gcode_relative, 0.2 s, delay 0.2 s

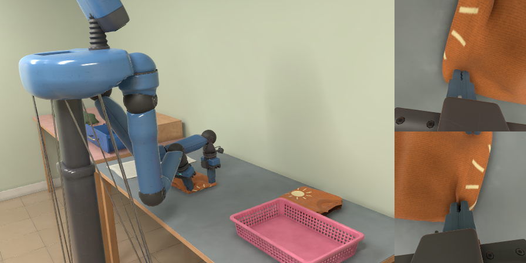R 406 45 24, 35 14 -93, 37 -93 0, 4. L 540 53 21, 2 0 -100, -10 99 0, 1. Base. Camera -478 -1469 759, 51 82 -25, 84 -54 -6

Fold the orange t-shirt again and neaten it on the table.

T1 G91 G1 X0.0 Y0.0 Z0.0 A0.0 B0.0 C0.0 S5.9
T2 G91 G1 X0.0 Y0.0 Z2.0 A-0.1 B0.2 C0.0 S5.4
